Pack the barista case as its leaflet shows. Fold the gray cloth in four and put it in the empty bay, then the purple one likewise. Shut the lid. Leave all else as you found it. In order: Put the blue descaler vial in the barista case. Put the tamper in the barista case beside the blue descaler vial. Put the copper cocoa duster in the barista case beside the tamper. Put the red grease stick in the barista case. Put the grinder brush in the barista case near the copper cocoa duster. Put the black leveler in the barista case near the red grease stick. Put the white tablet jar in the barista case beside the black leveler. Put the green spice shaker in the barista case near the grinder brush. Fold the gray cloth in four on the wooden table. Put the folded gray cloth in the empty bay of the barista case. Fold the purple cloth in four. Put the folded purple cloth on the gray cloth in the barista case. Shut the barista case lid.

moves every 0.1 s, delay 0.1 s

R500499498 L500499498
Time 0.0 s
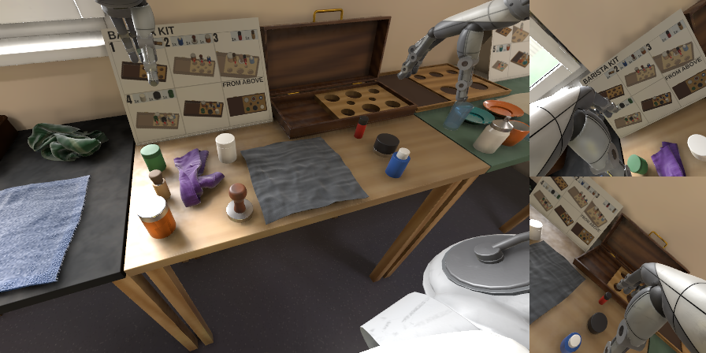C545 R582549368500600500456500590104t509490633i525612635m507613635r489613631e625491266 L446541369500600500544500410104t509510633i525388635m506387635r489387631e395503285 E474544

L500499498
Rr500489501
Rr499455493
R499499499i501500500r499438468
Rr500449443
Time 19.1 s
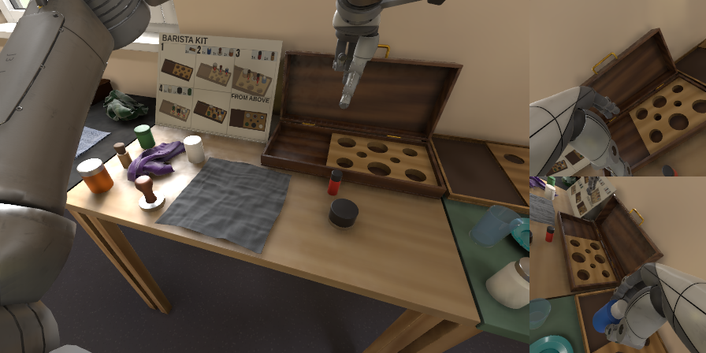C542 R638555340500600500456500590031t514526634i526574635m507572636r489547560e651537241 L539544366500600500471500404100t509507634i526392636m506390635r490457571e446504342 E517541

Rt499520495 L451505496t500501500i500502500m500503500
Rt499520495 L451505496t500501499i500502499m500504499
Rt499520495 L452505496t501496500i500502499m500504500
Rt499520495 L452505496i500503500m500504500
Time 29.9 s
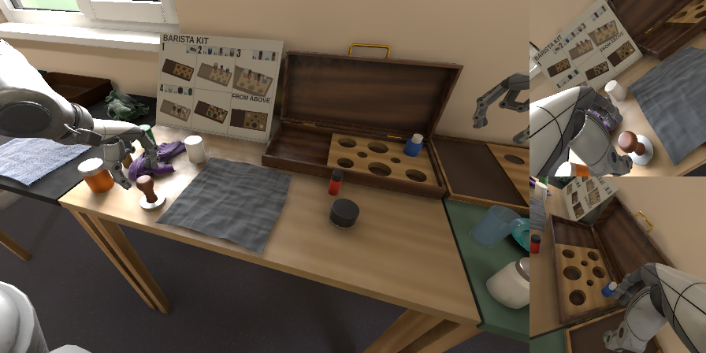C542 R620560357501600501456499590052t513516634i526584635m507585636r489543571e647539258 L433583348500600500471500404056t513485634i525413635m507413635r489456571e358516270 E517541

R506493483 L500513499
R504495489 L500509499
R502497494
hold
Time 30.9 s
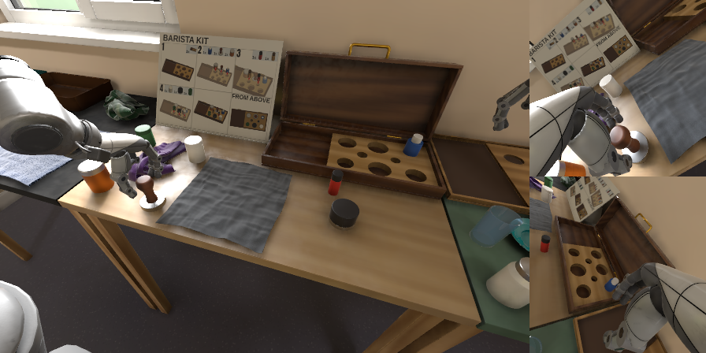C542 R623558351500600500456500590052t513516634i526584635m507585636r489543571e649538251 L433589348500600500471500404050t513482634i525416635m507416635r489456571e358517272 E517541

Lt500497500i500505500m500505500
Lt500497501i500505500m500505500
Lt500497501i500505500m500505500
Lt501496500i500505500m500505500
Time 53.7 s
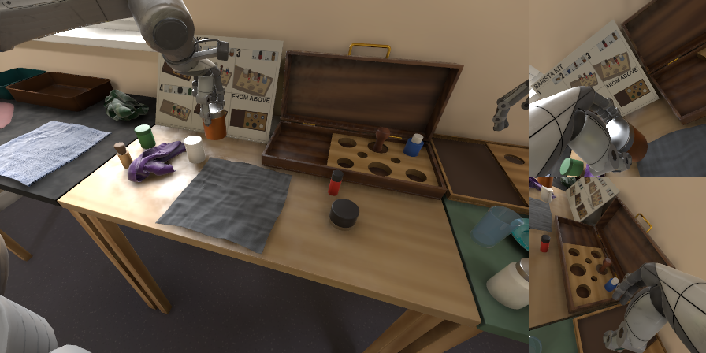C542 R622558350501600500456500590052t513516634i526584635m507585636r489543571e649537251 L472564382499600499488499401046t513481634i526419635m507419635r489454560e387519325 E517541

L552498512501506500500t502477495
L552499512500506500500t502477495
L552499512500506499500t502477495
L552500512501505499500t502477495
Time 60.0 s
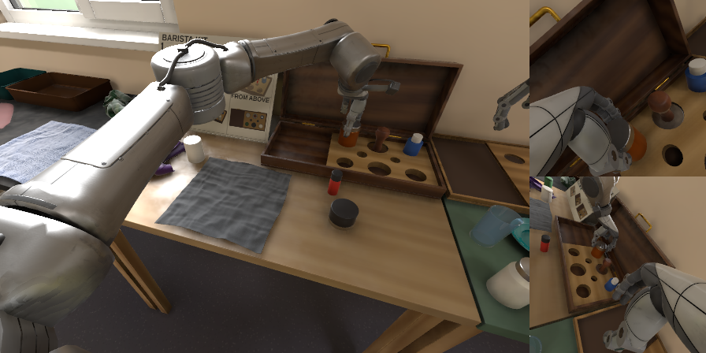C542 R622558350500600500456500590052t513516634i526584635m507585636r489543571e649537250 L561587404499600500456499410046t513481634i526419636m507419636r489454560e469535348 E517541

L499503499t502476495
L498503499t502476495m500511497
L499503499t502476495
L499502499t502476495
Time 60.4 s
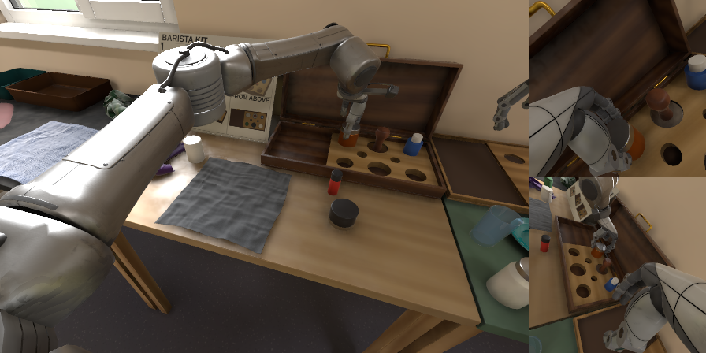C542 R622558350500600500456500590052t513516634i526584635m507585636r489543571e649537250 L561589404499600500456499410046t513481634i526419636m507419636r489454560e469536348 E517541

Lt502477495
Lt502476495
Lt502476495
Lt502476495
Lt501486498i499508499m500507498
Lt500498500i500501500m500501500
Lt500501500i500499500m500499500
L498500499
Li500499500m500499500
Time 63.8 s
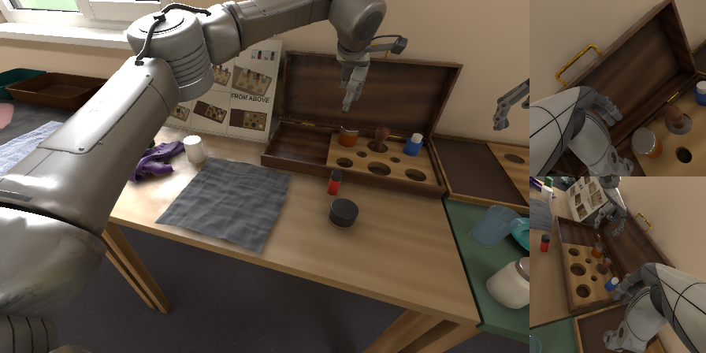C542 R622558350500600500456500590052t513516634i526584635m507585636r489543571e649537251 L555566403500600500459500409065t512490634i525409636m507409636r489456571e465524347 E517541

L447497493500495500500t500498500i500502500m500501500
L444499492499495500500i500501500
L444499492499495501500m500501500
L444499492499495501500m500501500
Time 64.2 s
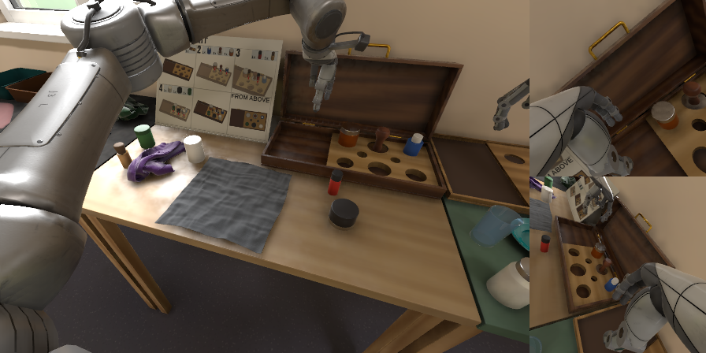C542 R622558350500600500456500590052t513516634i526584635m507585636r489543571e649537250 L533565400500600500466500406061t512487634i525411636m507410636r489456571e444521348 E517541

L444500492499494500500t500499500
L443500492499494500500t500499500i500501500m500501500
R497499499 L443500493499495500500i500500499
R495499499500499500500 L444499493499495501500t500495500i500502500m500503500
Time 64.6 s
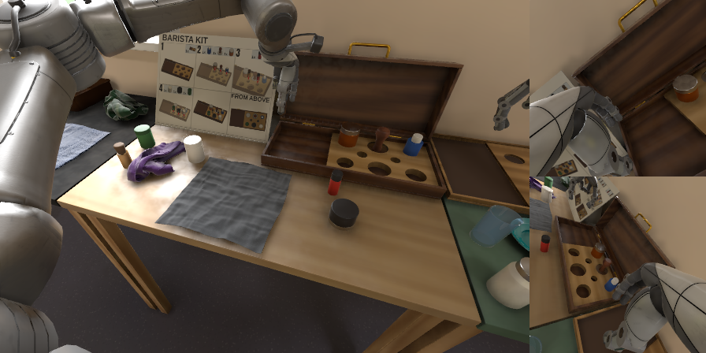C542 R622558350500600500456500590052t513516634i526584635m507585636r489543571e649537250 L510565397500600501473501404060t512487634i525411636m507411636r489456571e423520344 E517541

R491500500500497500500t500501500 L444499492499494501500t500499500i500501500m500501500
R484501501500496500500 L444500492499494500500
R477502501500494500500m500499499 L444500493499495500500t500501500m500501500
R470502501500492499500 L443500493499495501500i500501500m500501500
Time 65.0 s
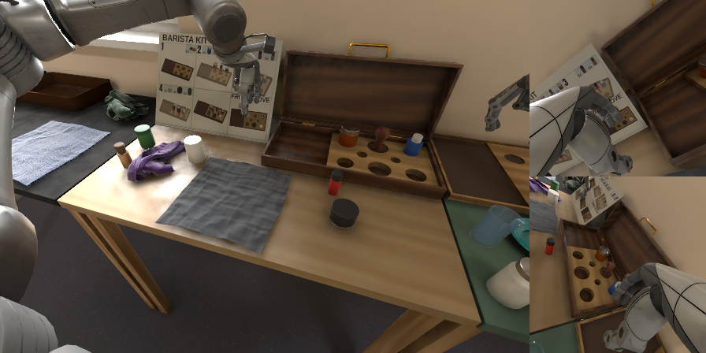C542 R618558351500600500452500588051t513517634i526584635m507585636r489543571e649538252 L487565394500600500481500402057t513485634i525412635m507413636r489456571e403520336 E517541

R464503502500491500500t500502500m500499500 L444499492500494501500i501500500
R458504503500489500500t500507500i500497500m500497500r500500499 L445499492500494500500t500495500i500503500m500503500
R454505503500488500500t500501500i500500501m500501500r501500500 L445499492500495500500t500499500i500501500m500501500
R452506503500487500500i500499500m500500501 L445499493499495500500t500498500i500502500m500502500
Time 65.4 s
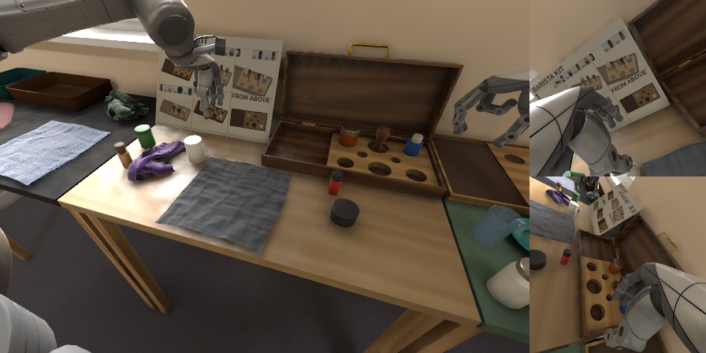C542 R602560352501600500440500580046t514521634i526583635m507583635r489543571e647539258 L464565391500600500489500401053t513483634i526414635m507415636r489456571e386520325 E517541

R451506503500487500500t500498500m500500501 L445499492499494500500m500500499
R451505503500487501500m500499500 L445499492500494501500
R452505502500487501500m500499499r499500500 L445499492500495501500i500501500
R452506502500487500500t500501500 L446499492500495500500i500501500m500500501
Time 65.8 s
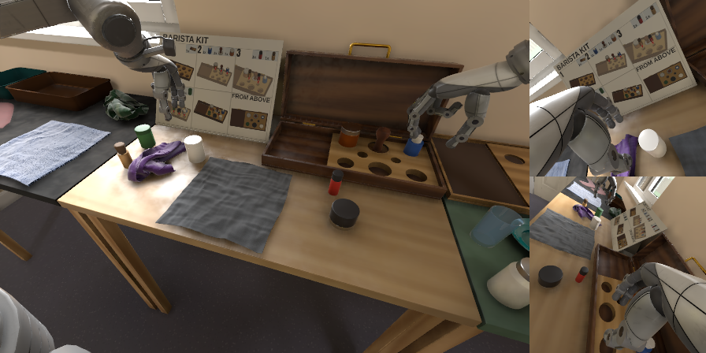C542 R581563354501600500426501567047t513519634i525582635m507583636r490543571e642542269 L440565388500600500497500400052t513483634i526415635m507415635r489456571e373520310 E517541

R452506503500487500500m500499500 L447498492500494500500m500499501
R451505503501486501500t500507499i500497500m500497500r500500499 L446499492500494500500t500494500i500503500m500502500
R453506503500487501500t500501500i500500501m500501500r501500500 L449500493500495500500t500499500i500501500m500501500
R456507502500488500500i500499500m500500501 L456502493500496501500i500501500m500502500
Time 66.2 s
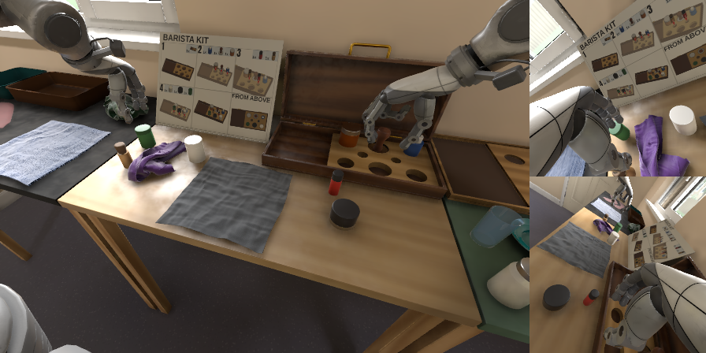C542 R561566355501600500414500551042t514523634i525581635m507581635r489543571e634544281 L418565385500600500505500400047t514480634i526417636m507416635r489456571e364520294 E517541

R462508502500490500500m500500501r500500501 L466505494500496501500
R472511501501492501500m500499500 L477510496
R481515500501494501500 L486515497500499500500
R489518500 L492519497500499500500
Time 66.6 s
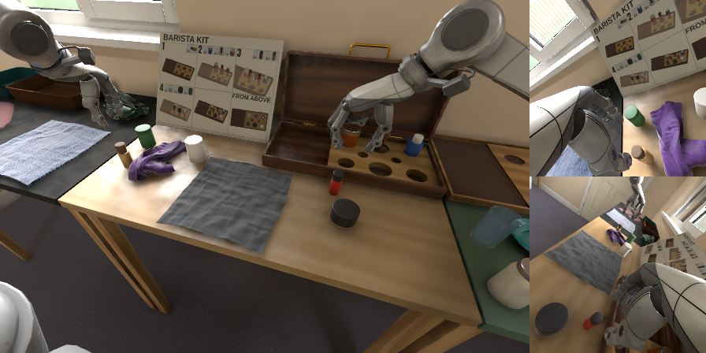C542 R546570356501600500408501538044t514521634i525581635m507581636r489543572e626546291 L404569384500600500509500400048t513482634i526417636m507417635r489456571e361519284 E517541

R493521500500498500500 L496523498
R497523499 L499526499
R499526499 L500527499
R501527499 L501528498
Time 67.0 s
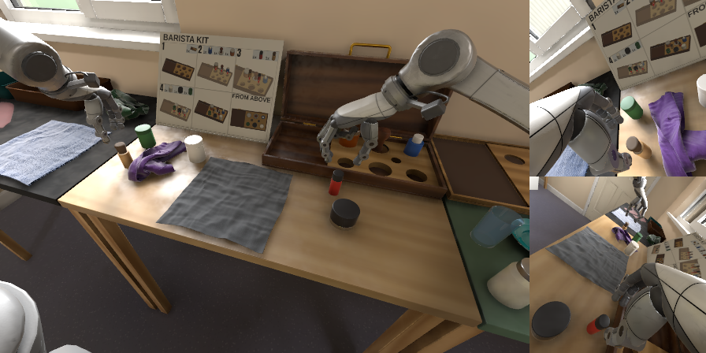C542 R543579357501600500407501536044t514521634i525581635m507581635r489543572e624551292 L403579383500600500510500401048t513482634i526417636m507417635r489456571e360519283 E517541

R501526498 L501527499
R501524498 L501525499
R500519499 L500520499
R501513499e498513500 L500514498
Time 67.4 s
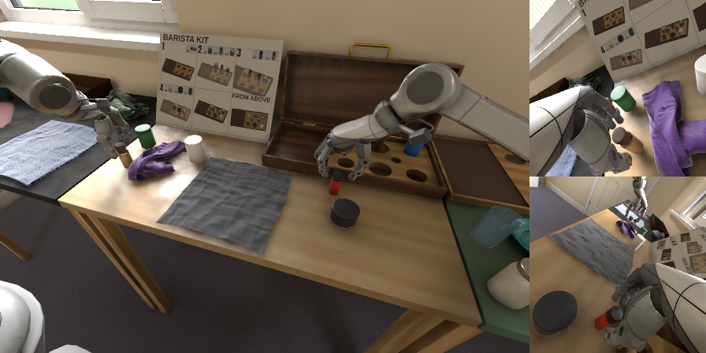C542 R543591356501600500407501536044t514521634i525581635m507581635r489543572e625558291 L402591383500600500510500401048t513482634i526417636m507417635r489456571e360521285 E517541

R501507499 L501507499
hold
hold
hold
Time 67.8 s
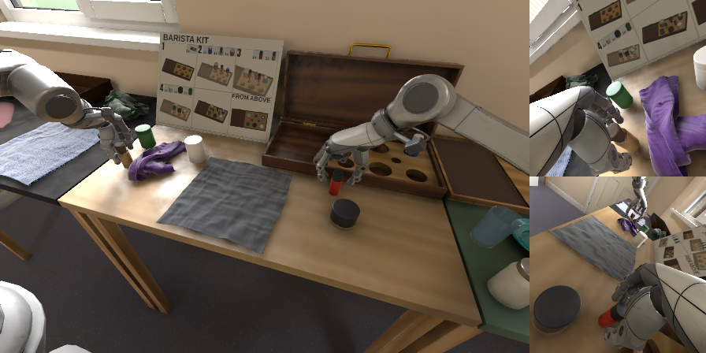C542 R543594357501600500407501536044t514521634i525581635m507581635r489543572e624561290 L403594383500600500510500401048t513482634i526417636m507417635r489456571e360521286 E517541

hold
hold
L501499499
L502499499
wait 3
Rt500503500i500498500m500497500 Lt500497500i500503500m500503500
Rt501505500i500495500m500495500 Lt501495500i500505500m500505500
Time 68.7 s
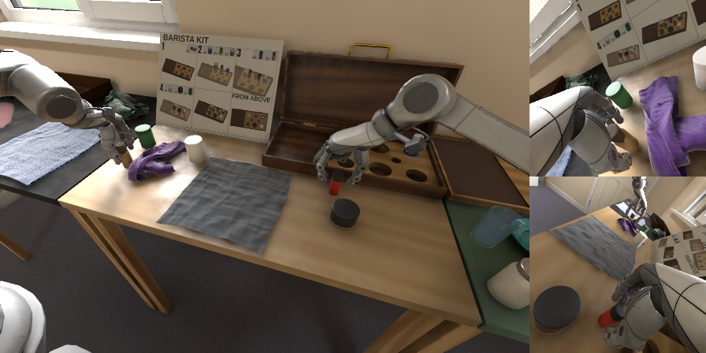C542 R543594357501600500407501536044t514521634i525581635m507581635r489543572e625561291 L403594383500600500510500401048t513482634i526417636m507417635r489456571e360521286 E517541

Rm500495500 Li500505500m500505500
Rt501504500i500496500m500495500 Lt501496500i500505500m500505500
Rt501504500i500496500m500495500 Lt501496500i500505500m500505500
Ri500496500m500495500 Lt501496500i500506500m500505500
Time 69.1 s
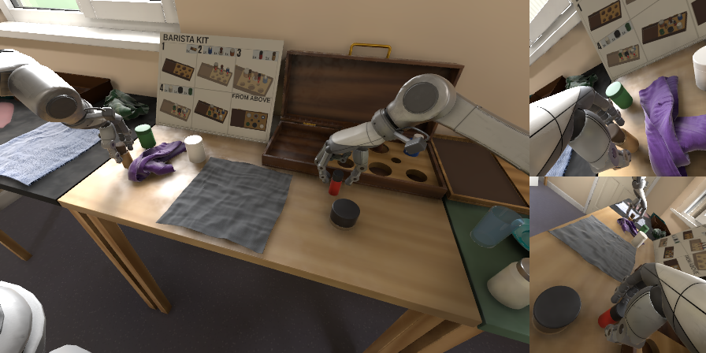C542 R543594357501600500407501536033t514526634i525576635m507575635r489543572e625561291 L403594383500600500510500401038t514477634i526423636m507423635r489456571e360521286 E517541

Rt501504500i500496500m500495500 Lt501496500i500506500m500505500
Rt501504500i500496500m500495500 Lt501496500i500506500m500505500
Rt501504500i500496500m500495500 Lt501496500i500506500m500505500
Rt501504500i500495500m500494500 Lt501496500i500506500m500505500
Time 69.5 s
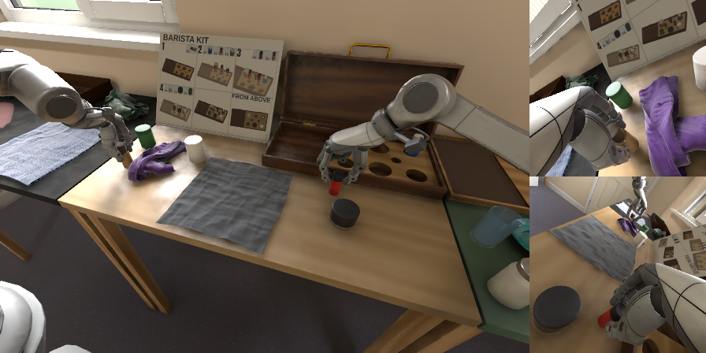C542 R543594357501600500407501536023t515530634i525570635m507569636r489543572e625561291 L403594383500600500510500401026t515472634i526430636m507430635r489456571e360521286 E517541

Rt500499500i500495500m500500499 Lt500501500i500501500m500505500
Ri500495500 Lt500497499i499503499m500501499
Rt500503500i500499500m500497499 Lt501489497i499506498m500503498r500500499
Rt501511498i499498499m500494499r500500498 Lt502482495i499508497m500505497r500500497
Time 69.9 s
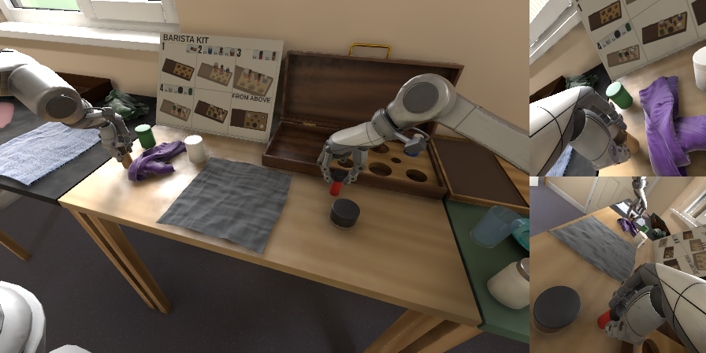C542 R543593357501600500407501536021t515529634i526565636m507567635r489543572e625561291 L403594383500600500510500401023t515472634i526433636m507434636r489456571e360521286 E517541

Rt502515496i499496498m500492498r500500497 Lt502483496m500506498
Rt501514496i499495498r500500497 Lt501484496i498509497m500506497r500500497
Rt501514496i499494498m499492497r500500497 Lt501484496m500507497r500500497
Rt501514496r500500497 Lt501484496i498510497r500500497
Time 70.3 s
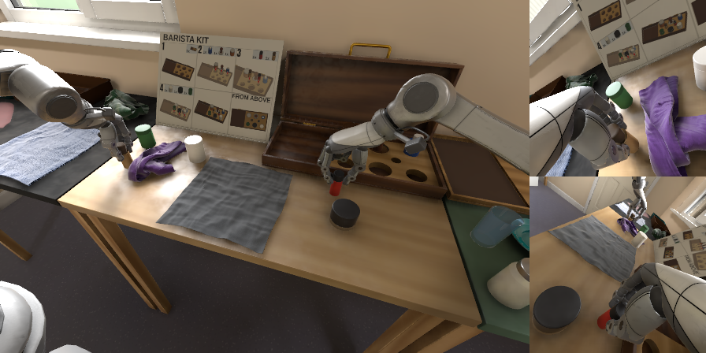C542 R543594357501600500407501536018t516532634i525565635m507566636r489543569e625561291 L403594383500600500510500401020t515469634i526433636m507433635r489456568e360521286 E517541

Rt501514496m499491496r500500497 Lt501484495r500499497
Rt501514496r500500497 Lt501483495r500499497
Rt501514496r500501497 Lt501483495r500499497
R500498499t501515496i499493498r500501497 L501497498t501483495r500499497
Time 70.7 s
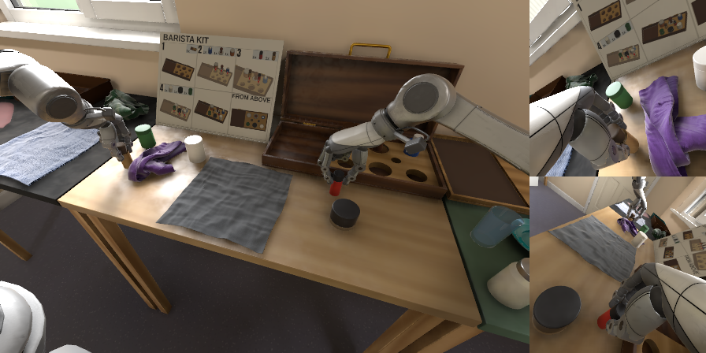C542 R543594357501600500407501536017t516532634i525565635m506566635r489543565e625561291 L403594383500600500510500401020t515470634i526433636m507434635r489455563e360521286 E517541

R500495499t501515496r500501497 L501494498t501483495
R501490499t501516496m500491497r500501498 L500490499t501483495r500499499
R501483498t501516495m500490496r500501499 L500484499t501483495
R501477499t501517495r500502499 L501478499t501483495
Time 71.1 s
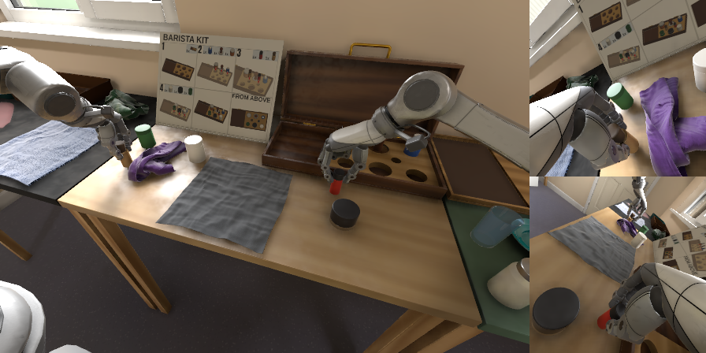C542 R543592357501600500407501536017t516532634i525565635m506566636r489545561e624560291 L403592383500600500510500401020t515470634i526433636m507434635r489454561e360521286 E517541

R502471499t501517495 L501471499t501483495m499507497
R506468502t501517495i499493498 L502465499t501483495
R514471506500501500500t501517495 L504461499t501483495
R525478512500503501500t501518495 L508462499500501500500t501483495
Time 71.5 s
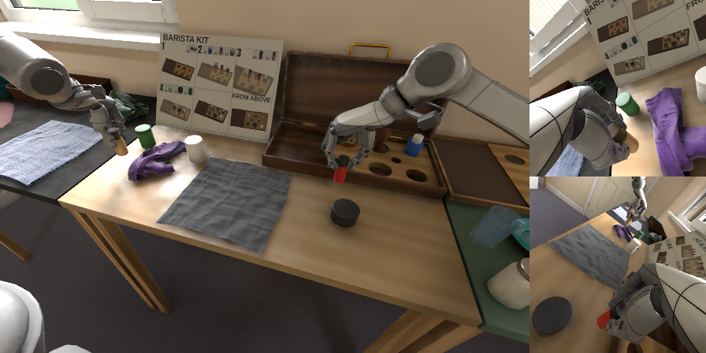C542 R544581357501600500407501536017t516532634i526565635m507566636r489547560e624554292 L403581383500600500510500401020t515469634i526433636m507434635r489454560e360519284 E517541

R537488518501504501500t501518494i498492497m499489495 L516468499500502500500t501483495
R545495522501504500500t501518494 L525476500500503500500t501483495
R548499524501504500500t501518495 L533485500500503500500t501483495
R547499525501504500500t501518495 L540492501500504500500t501483495e510501526
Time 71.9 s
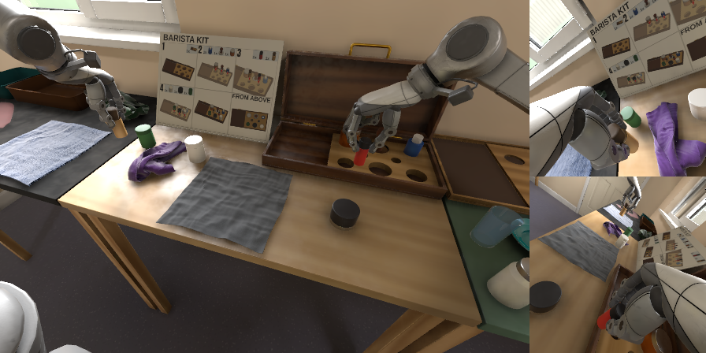C542 R558575365500600501408500540017t516532634i525565635m506566635r489547560e626551290 L409568383500600500508500400020t515469634i526433636m506434635r489454560e361519286 E517541

R547499524501504500500t501518495 L544496501500505500500t501483495e513499529
R546498523501504499500t501518495i499493498 L546496500500506500500t501483495
R543499521501504499500t501518495 L546498500500505500500t501483495
R536501518501504499500t501518495 L546498500500505500500t501483495
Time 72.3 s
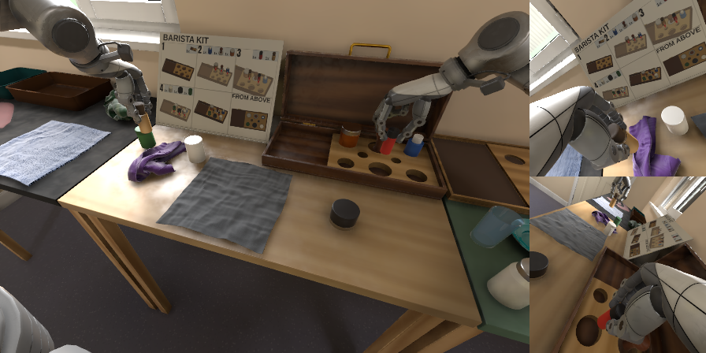C542 R578575375499600501411499545017t515532634i525565635m506565635r489547560e626550289 L427566384500600500501500400020t515469634i526433636m506434635r489454560e365519296 E517541

R526506513t501518495 L547498500500505500500t501483495
R516511507501502499500t500518495 L547498500500506500500t501483495
R508516502t500518495 L547498501500506500500t501483496
R503517500t500518495 L546497501500505500500t501483496
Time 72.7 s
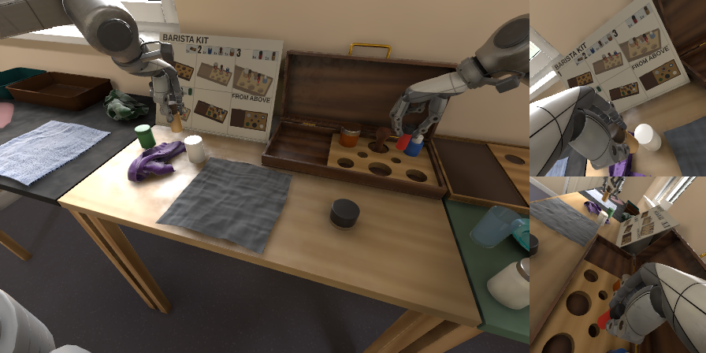C542 R589577382500600502413499549017t516532634i525565635m506565635r489547560e625550291 L446566385500600500493500400020t515469634i526433636m506434635r489454560e373520309 E517541

R500516499t500518495 L546498500500505499500t501483495
R499512499t500518495 L543498500500505499500t501483495
R500510498t500518495 L539498500501504500500t501483495e526498524
R500506498t500518495 L533498500501504500500t501483495
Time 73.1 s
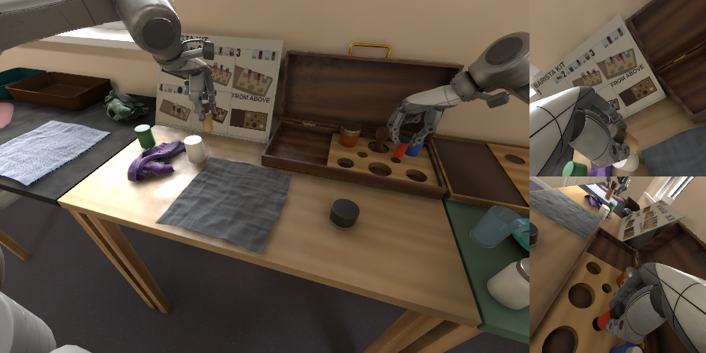C542 R590584382500600502413499549017t516532634i525565635m506565635r489547560e625553290 L465565385500600499486499401020t515469634i526433636m506434635r489454560e383520321 E517541

R500502498t500518495 L527498499500503500500t501483495
Rt500518494 L520499499500502499500t501483495
Rt500518494 L513499499t501483495
Rt500518495 L507499499501501500500t501483495m500507498
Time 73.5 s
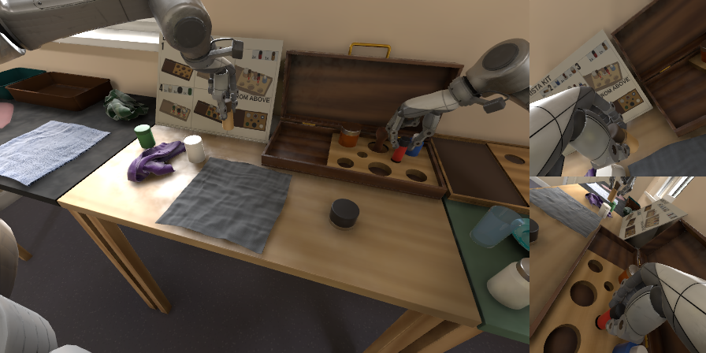C542 R590586382500600502413499549017t516532634i525565635m506565635r489547560e626555290 L477565386500600500481500402020t515469634i526433636m506434635r489454560e391519328 E517541

R500499499t499517495 Lt501483495
Rt499517495 L501499499t500483495
Rt499518495 Lt500483495m500507497
Rt499518495 Lt500483495
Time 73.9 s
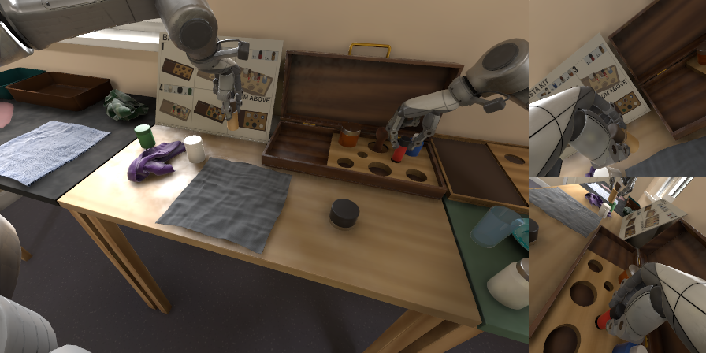C542 R590586382500600502413499549017t516532634i525565635m506565635r489547560e626555290 L479565386500600500481500402020t515469634i526433636m507434635r489454560e392519329 E517541

Rt499518495 Lt500483495
Rt499518495 Lt500483495
Rt499518494 Lt500483495
Rt499518494 L499499499t500483495
Rt499518494m500489495 Lt500483495
Rt499517495 Lt500483495
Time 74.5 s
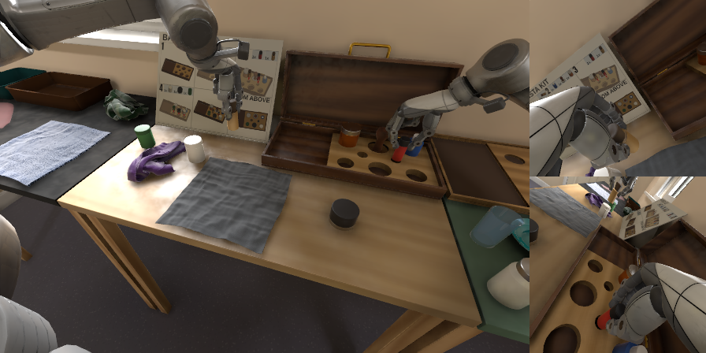C542 R590586382500600502413499549017t516532634i525565635m506565635r489547560e626555290 L479565386500600500481500402020t515469634i526433636m507434635r489454560e392519329 E517541

Rt499517495 Lt500483495
Rt499517495 Lt500483495
Rt499517495 Lt500483495
R499499498t498517495 Lt500483495
Rt498517495 Lt500483495
R499500498t498517495 Lt500483495
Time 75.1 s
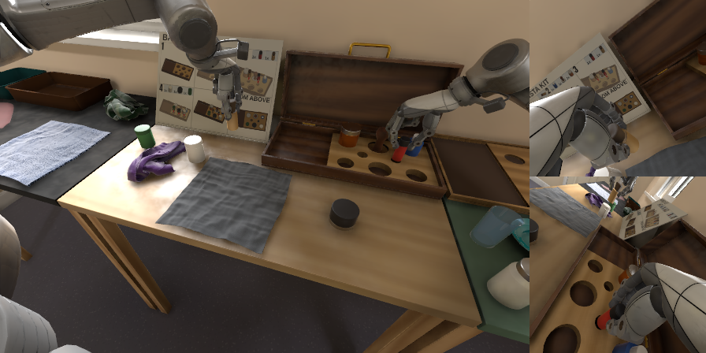C542 R590586382500600502413499549017t516532634i525565635m507565635r489547560e626555290 L479565386500600500481500402020t515469634i526433636m507434635r489454560e392519329 E517541

Rt498517495 Lt500483495
R500500498t498517495 Lt500483495
R500501498t498517495 Lt500483495
R500502498t498517495 Lt500483495
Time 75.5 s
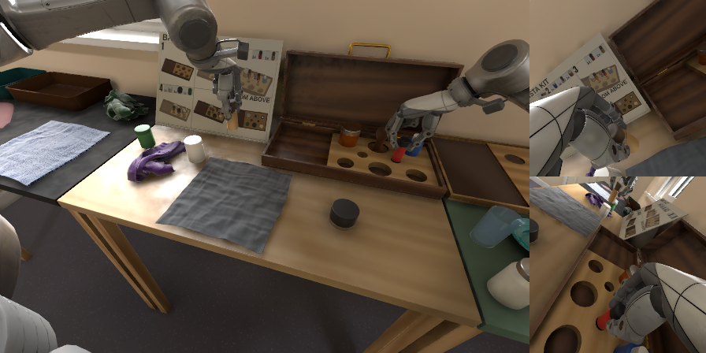C542 R590586382500600502413499549017t516532634i525565635m507565635r489547560e626555289 L479565386500600500481500402020t515469634i526433636m507434635r489454560e392519329 E517541

R500503499t498517495 Lt500483495
R500503499t498517495 Lt500483495
Rt498517495 Lt500483495
Rt498517495 Lt500483495
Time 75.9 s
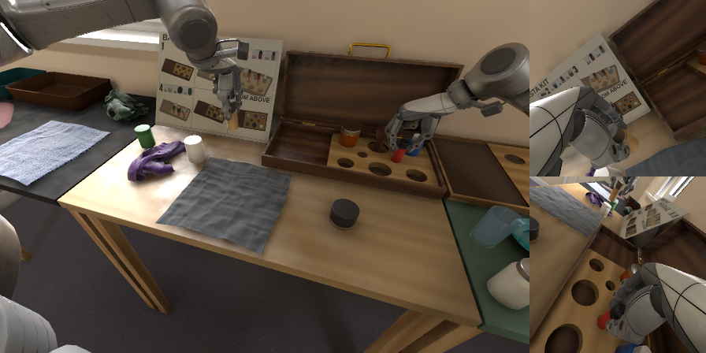C542 R590588382500600502413499549017t516532634i525565635m507565635r489547560e626556289 L479565386500600500481500402020t515469634i526433636m507434635r489454560e392519329 E517541

Rt498517495 L500499498t500483495
Rt498517495 Lt500483495
Rt498517495 Lt500483495
R500501498t498517495 Lt500483495
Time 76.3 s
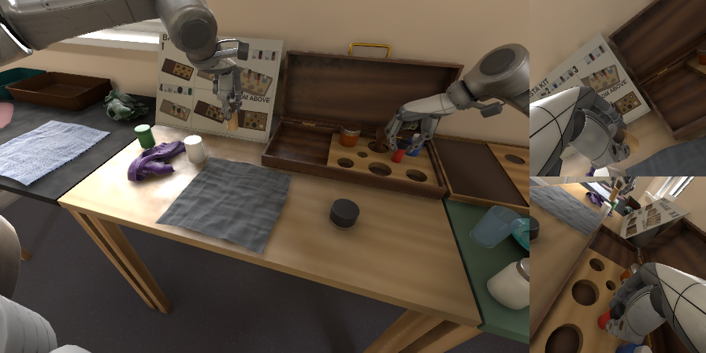C542 R590588381500600502413499549017t516532634i525565635m507565635r489547560e626556289 L479565386500600500481500402020t515469634i526433636m507434635r489454560e392519329 E517541

R500502499t498517495 Lt500483495
R500503499t498517495 Lt500483495
R500503499t498517495 Lt500483495
R500504498t497517495 Lt500483495
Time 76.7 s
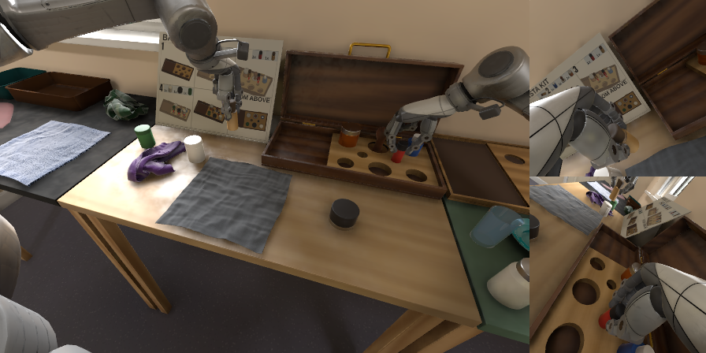C542 R590589381500600502413499549017t516532634i525565635m507565635r489547560e626556289 L479565386500600500481500402020t515469634i526433636m507434635r489454560e392519329 E517541

R500504499t497517495 Lt500483495
R500503499t497517495 Lt500483495
R500503499t497517495 Lt500483495
Rt497517495m500488495 Lt500483495
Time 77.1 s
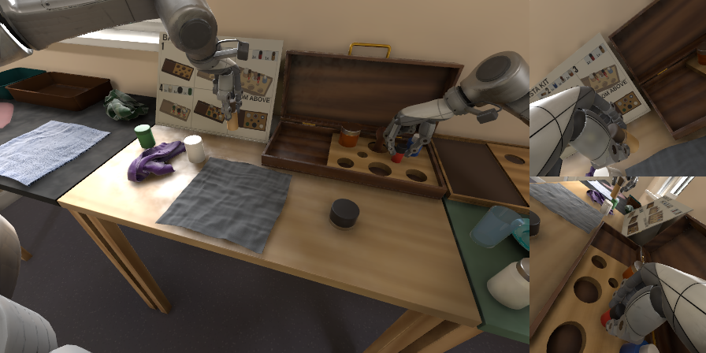C542 R590591381500600502413499549017t515532634i525565635m507565635r489547560e626557289 L479565386500600500481500402020t515469634i526433636m507434635r489454560e392519329 E517541

Rt497517495 Lt500483495
Rt497517495 Lt500483495
Rt497517495i499494498 Lt500483495
Rt497515496i499495498m499490496 Lt500483495
Rt499506498i500498499m499496498 Lt500483495
Rt500499500i500501500m500501500 Lt500483495
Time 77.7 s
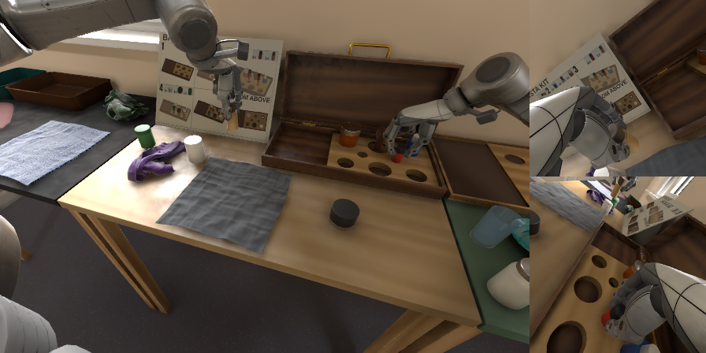C542 R590592382500600502413499549017t515532634i525565635m507565635r489547560e626558289 L479565386500600500481500402020t515469634i526433636m507434635r489454560e392519329 E517541

Lt500483495
Ri500501500 Lt500483495
Rt500499500i500501500m500501500 Lt500483495
Rt500498500i500502500m500502500 Lt500483495
Rt499495499i500507500m500507499r500499502 Lt500483495
Rt499493499i500510500m500510499r500499505 Lt500483495
Rt499496500m500507500r500499506 Lt500483495
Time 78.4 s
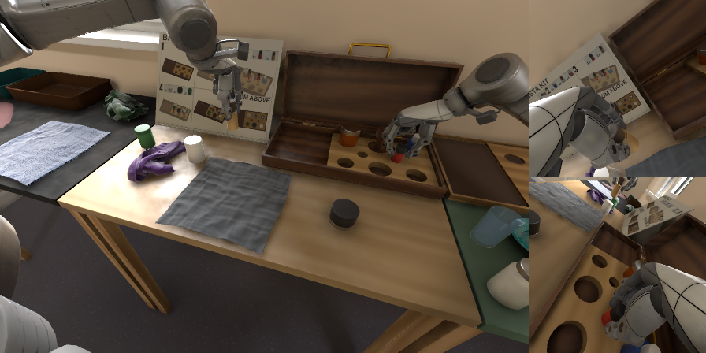C542 R590592381500600502413499549026t515528634i526569635m507570635r489546561e626558289 L479565386500600500481500402020t515469634i526433636m507434635r489454560e392519329 E517541

Rr500499506 Lt500483495
Rr500499505 Lt500483495
Rt500501500m499500500r500498504 Lt500483495
Lt500483495
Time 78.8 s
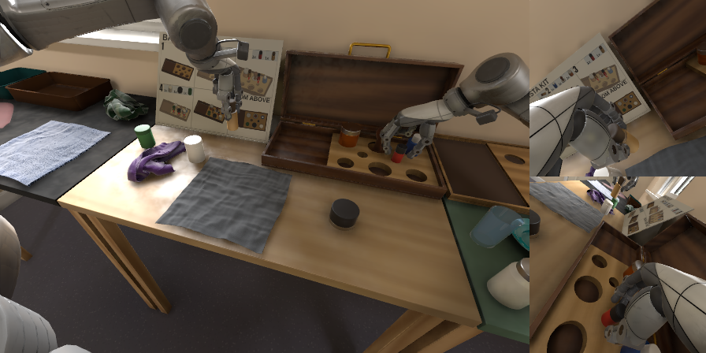C542 R590592381500600502413499549037t514523634i526577635m507577635r489545569e626558289 L479565386500600500481500402020t515469634i526433636m507434635r489454560e392519329 E517541

Lt500483495
Rr500500501 Lt500483495
Lt500483495
Lt500483495
Lt500483495
R500497499 Lt500483495
R500493499 Lt500483495
